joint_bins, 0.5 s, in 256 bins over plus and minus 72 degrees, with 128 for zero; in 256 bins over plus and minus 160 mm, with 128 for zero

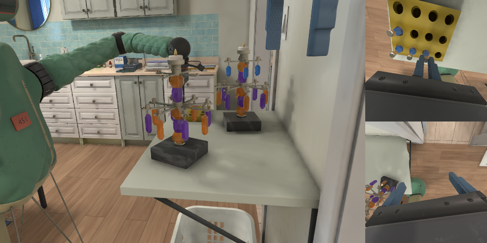R joints -24 133 33 93 128 -89 24, 731 -446 326, 0 0 -100, 0 -100 0, 110. L joints 115 60 -107 122 -78 87 43, 638 276 75, 0 0 -100, -30 -95 0, 12. Torso joints 475. Base. Camera 552 -799 345, 8 94 -32, 99 -9 -4

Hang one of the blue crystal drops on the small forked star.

128 128 128 128 128 128 128 255 136 126 133 126 139 136 135 21 128 128 128 128
